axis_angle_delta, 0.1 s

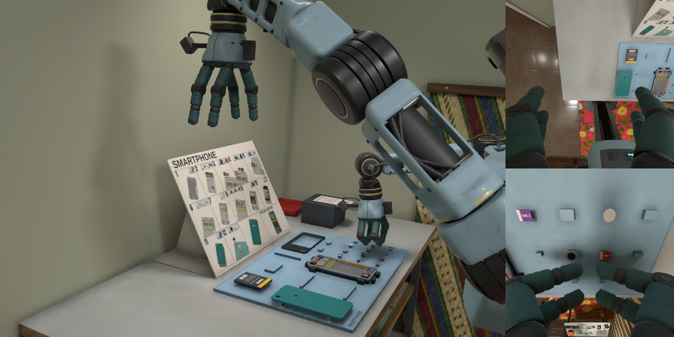R 382 -406 34, -17 1 -99, 0 -100 -1, 13, tips 19 -14 109, 19 15 109, -19 14 109, -19 -14 109. L 522 151 410, 0 0 -100, 0 -100 0, 112, tips 19 66 131, 19 -66 131, -19 -66 131, -19 66 131. Base. Camera 80 869 497, 46 -86 -21, -88 -48 5

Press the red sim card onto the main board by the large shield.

right position: 0.0 -1.9 -0.3; rotation: -0.97 0.16 0.18 0.6; gripper: 1.3; thumb: 0.0 0.0 0.0; index: 0.0 0.0 0.0; middle: 0.0 0.0 0.0; ring: 0.0 0.0 0.0
left position: 0.0 0.0 0.0
base: 0.0 0.0 0.0
